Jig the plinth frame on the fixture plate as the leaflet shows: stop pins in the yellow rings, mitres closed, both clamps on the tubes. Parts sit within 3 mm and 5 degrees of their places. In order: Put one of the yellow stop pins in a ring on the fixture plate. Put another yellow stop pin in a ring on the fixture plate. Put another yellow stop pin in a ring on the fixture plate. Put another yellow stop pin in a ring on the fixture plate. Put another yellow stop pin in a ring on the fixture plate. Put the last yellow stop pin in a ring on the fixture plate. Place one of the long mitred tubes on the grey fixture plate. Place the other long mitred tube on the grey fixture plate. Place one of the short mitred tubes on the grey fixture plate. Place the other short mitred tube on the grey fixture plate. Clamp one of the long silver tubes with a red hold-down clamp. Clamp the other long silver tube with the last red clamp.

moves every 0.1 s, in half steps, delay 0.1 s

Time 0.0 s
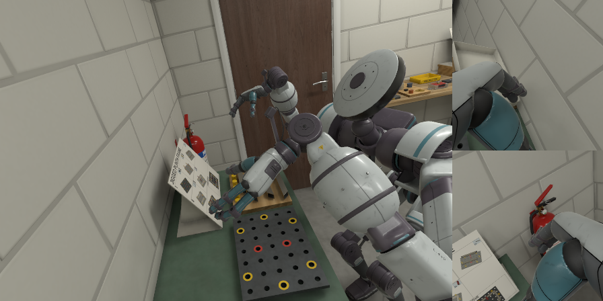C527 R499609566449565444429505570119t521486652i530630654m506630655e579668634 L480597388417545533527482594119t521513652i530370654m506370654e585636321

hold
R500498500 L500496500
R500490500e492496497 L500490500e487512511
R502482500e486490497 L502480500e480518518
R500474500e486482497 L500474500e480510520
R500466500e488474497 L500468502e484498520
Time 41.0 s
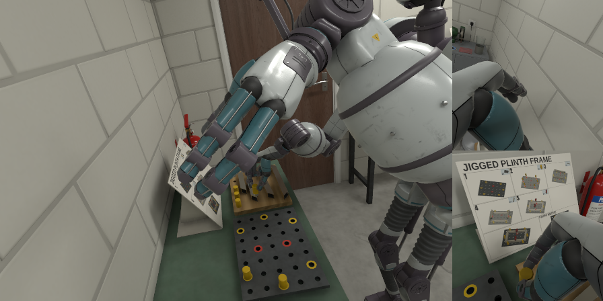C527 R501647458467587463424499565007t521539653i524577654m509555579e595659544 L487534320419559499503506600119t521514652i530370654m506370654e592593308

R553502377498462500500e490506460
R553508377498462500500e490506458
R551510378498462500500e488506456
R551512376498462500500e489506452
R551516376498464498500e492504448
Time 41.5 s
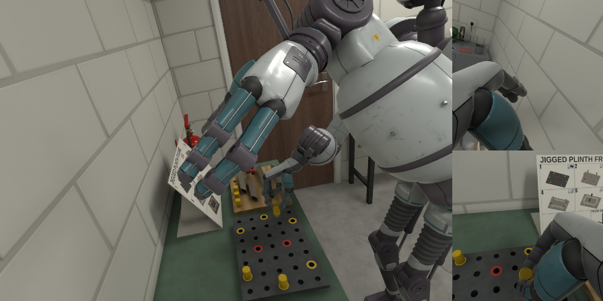C527 R516649425481587454407499536007t521539653i524577654m509555579e592661532 L487534320419559499503506600119t521514652i530370654m506370654e592593308

R551522378498468500500e494504445
R550526382498472500500e498506445
R546536398498476500500e503508452
R535536416496482499500e506506462
R522538447498488500500
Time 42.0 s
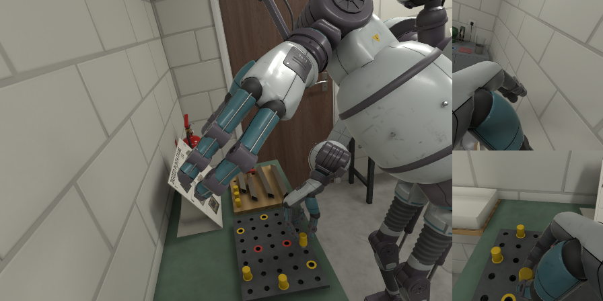C527 R529656395494587452401499511007t521539653i524577654m509555579e591662517 L487534319419559499503506600119t521514652i530370654m506370654e592593308

R513534470498492500500
R506524487
R503516496
R500508500
hold
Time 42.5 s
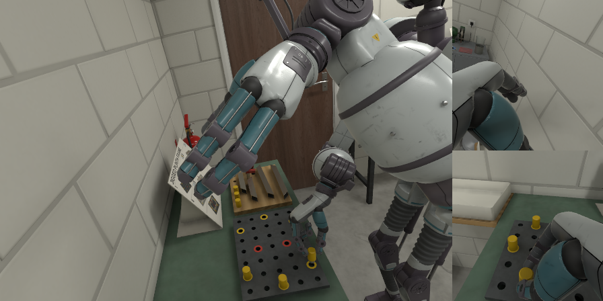C527 R532663389496587450400499506007t521539653i524577654m509555579e593663515 L487534320419559499503506600119t521514652i530370654m506370654e592593308

hold
hold
R500502502
R498504502500500498500
R496506501501500496500
R496508499501500496500
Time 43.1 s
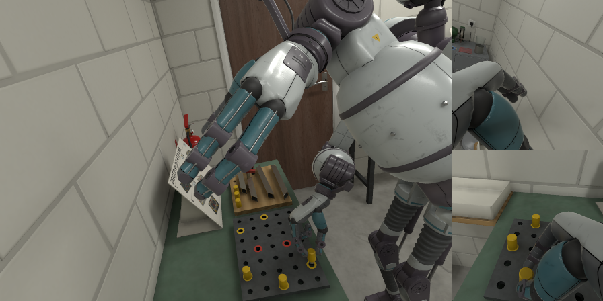C527 R532664389497587450400500506007t521539653i524577654m509555579e593663515 L487534320419559499503506600119t521514652i530370654m506370654e592593308

R498510500t504523492i503479493m500501499
R498510500500500498500
R500510500
R500510500
R500510502
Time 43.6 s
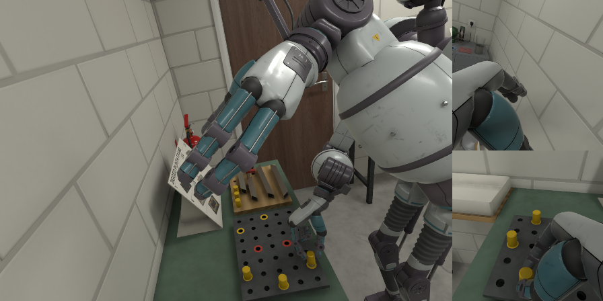C527 R531666389499587451400503506007t522540653i523578655m509556579e593664515 L487534320419559499503506600119t521514652i530370654m506370654e592593308

R500510502
R500510500
R500510500
R500508500
hold
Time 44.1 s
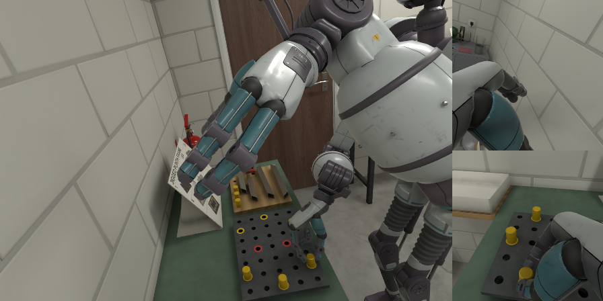C527 R531669389499587451400502506007t522540653i523578655m509556579e595664515 L487534320419559499503506600119t521514652i530370654m506370654e592593308

hold
hold
Rt502511497i502488497
Rt499500500i500499500
Rt500499500i500501500
hold
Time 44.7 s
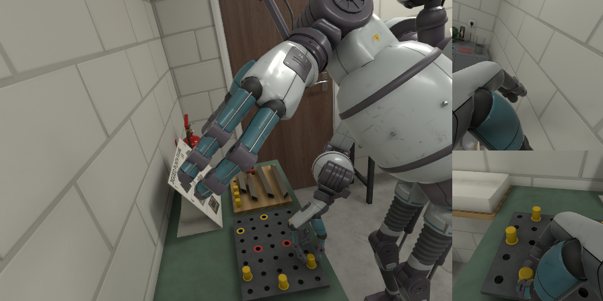C527 R531669389499587451400502506008t522539653i523578655m509556579e595664516 L487534320419559499503506600119t521514652i530370654m506370654e592593308

Rt500500499i500501500
Ri500501500
Rt500496500i499505500m500500501
Rt500494500m500499506
Rt500495501m500500507
Rm500500507
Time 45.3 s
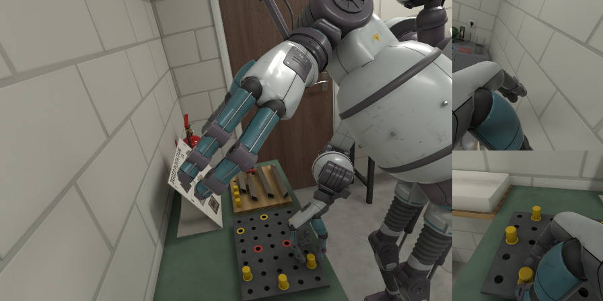C527 R531670389499587451400502506016t522533653i523584655m509555582e595664516 L487534320419559499503506600119t521514652i530370654m506370654e592593308

hold
R500498500m499500503
R500494500t500501500m499500503
R500490502e491496503
R501482506m500500503e489494504
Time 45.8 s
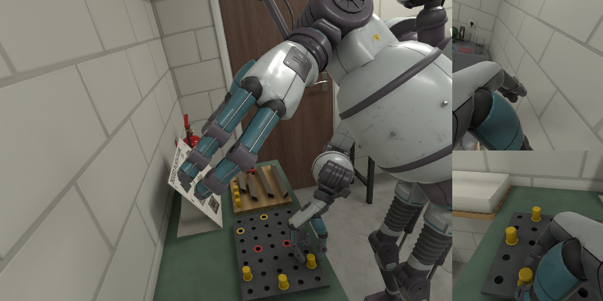C527 R531669389499587451400502506018t521531653i522585655m508555589e595664515 L487534320419559499503506600119t521514652i530370654m506370654e592593308

R499468510500502500500e490494502
R494458525498506500500m500500502e491496507
R485458544498510500500m500500502e497498520
R475466573496516501500m500499502e506500537
R463472598494524501500e518502555
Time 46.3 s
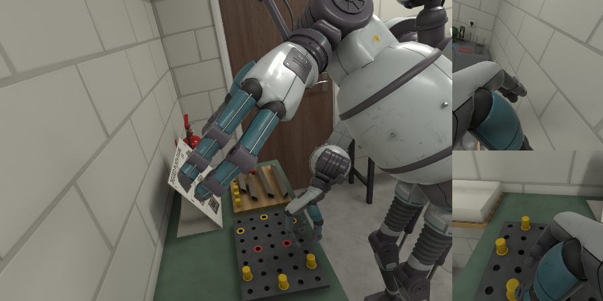C527 R529660396496586449401502512018t521532653i522585655m508555592e593663518 L487534319419559499503505600119t521514652i530370654m506370654e592593308

R456486619492532501500e528504567
R451490626491536503500e534504570
R450496628493536505500e538502568
R448498630493538505500e541502565
R448500630493538505500e542500559
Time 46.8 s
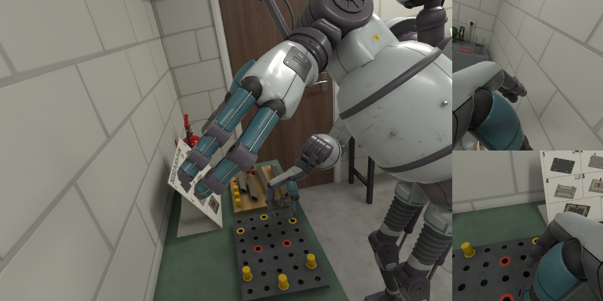C527 R516656428478582447408502540017t521532653i522585655m508554593e600664535 L487534320419559499503506600119t521514652i530370654m506370654e592593308

R450504628493538507500e540500555
R450506628493540507500e539498550
R450510630495540507500e538498542
R448510628495538507500e535496538
R449514626495538507500e531496535
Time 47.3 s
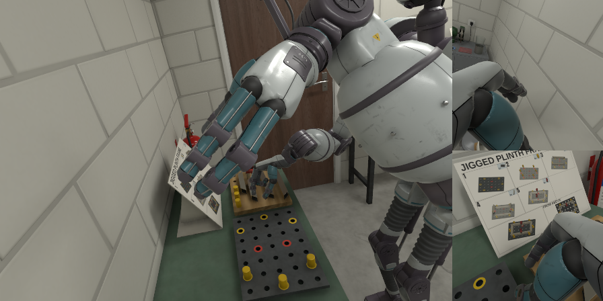C527 R501656463456576452427501569017t521532653i522585655m508554593e611663550 L487533320419559499503506600119t521514652i530370654m506370654e592593308

R449518626497536508500e529496533
R449522622497530508500e526494530
R458526607499526506500e522494528
R467528584499520506500e517496519
R478526555499514504500e515498510
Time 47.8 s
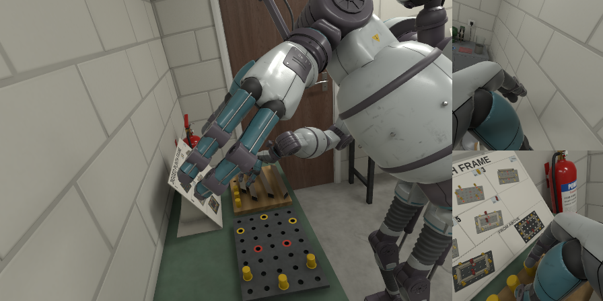C527 R488661494440572463448501586017t521532653i522585655m508554593e618662559 L487534320419559499503506600119t521514652i530370654m506370654e592593308

R488522528e510502503
R494512511e504502501
Re502502498
hold
hold
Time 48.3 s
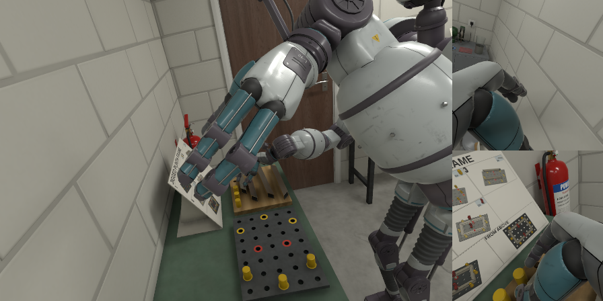C527 R486664500438571466452500588017t521532653i522585655m508554593e620662561 L487534320419559499503506600119t521514652i530370654m506370654e592593308

hold
hold
R490504502
R479506505
R474508508500502500500
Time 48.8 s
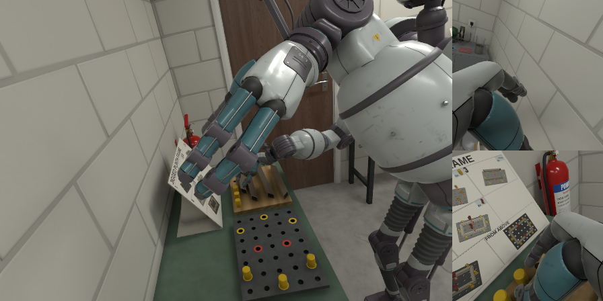C527 R485665500438571466452500588017t521532653i522585655m508554593e620662561 L487534320419559499503506600119t521514652i530370654m506370654e592593308

R475508506
R482512501e490498500
R488518498
R492522497
R494520497
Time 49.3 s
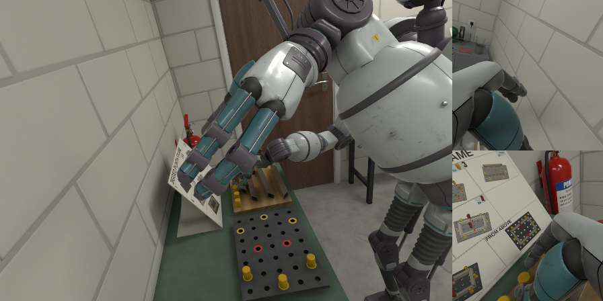C527 R479669501438571466453500588017t521532653i522585655m508554593e617661559 L487534320419559499503506600119t521514652i530370654m506370654e592593308

R494516497
R494514497
hold
hold
hold
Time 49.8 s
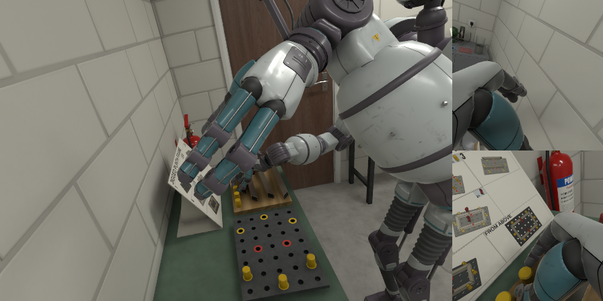C527 R478672500438571466453500588017t521532653i522585655m508554593e617662558 L487534320419559499503506600119t521514652i530370654m506370654e592593308

hold
Rt500502500i501497500
Rt500505500i501493500
Rt500505500
Rt500505500i501494500
Rt500504500i500499500
Rt499500500i500498500
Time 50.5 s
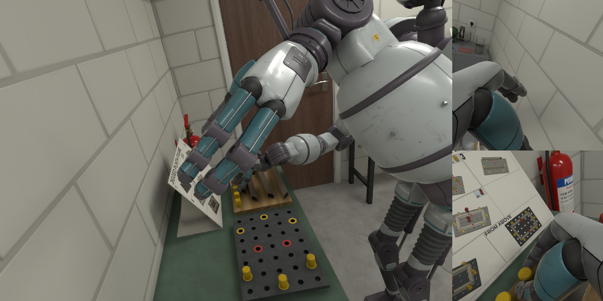C527 R478672501438571467453500588009t522537653i524579655m508554593e617662558 L487534320419559499503506600119t521514652i530370654m506370654e592593308

Rt500508498i501489497m500500498
Rt502516495i503480494m500499496
Rt502523492i504475491
R500496500m500500496
R500490498t502523492i504476491m500500496
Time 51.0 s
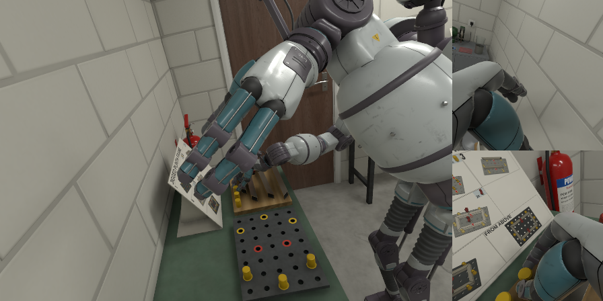C527 R478672501438571467453500588006t521539653i524577655m508553590e617662558 L487534320419559499503506600119t521514652i530370654m506370654e592593308

R500478500t503523493m500500496
R502468500m500500496e489492506
R505454495502498500500e486490510
R510444487500494500500m500500496e485492508
R525446469500488500500e493494509
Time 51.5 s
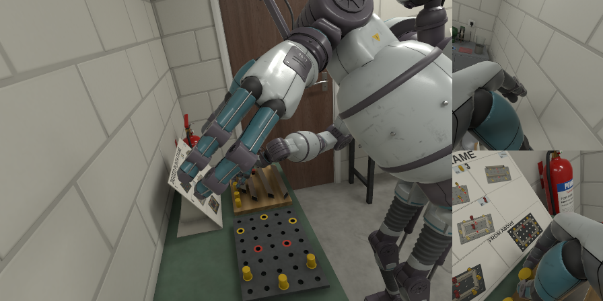C527 R479665500438571467452500588006t520539653i523577655m509554584e615661559 L487533320419559499503506600119t521514652i530370654m506370654e592593308

R542454450500482500500m500500497e502496512
R562464426500474500500t504523492m500501498e512496514
R576478410500466500500e520498515
R581488403500462500500m500502498e522498515
R582494399500460500500e518498515
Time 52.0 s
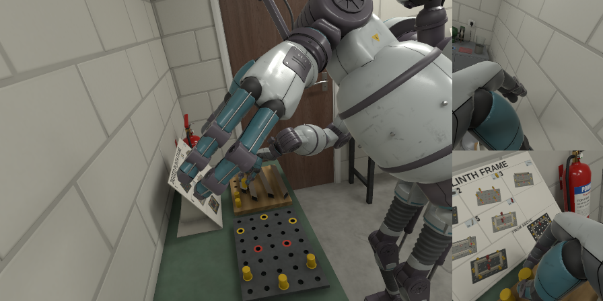C527 R492655484445571455436499577006t521539653i523577655m509555580e616660561 L487534320419559499503506600119t521514652i530370654m506370654e592593308

R582500397498460500500e514498512
R582504397498458500500e513500510
R582508399498460498500e510502503
R582512401498464498500e507504495
R572520412498470500500e509506491
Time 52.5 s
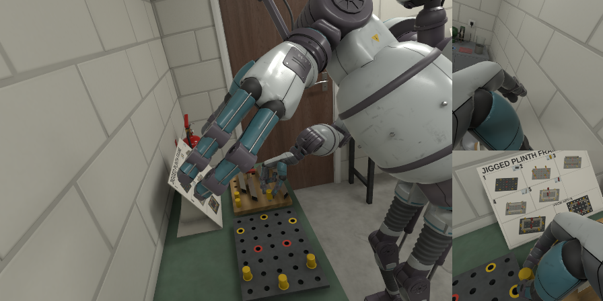C527 R515655456465571440413499550007t521539653i523577655m509556578e620660563 L487534320419559499503506600119t521514652i530370654m506370654e592593308

R557528428498476500500e512508490
R538532451498484500500e513508494
R522530473498490500500
R510524489
R503514496
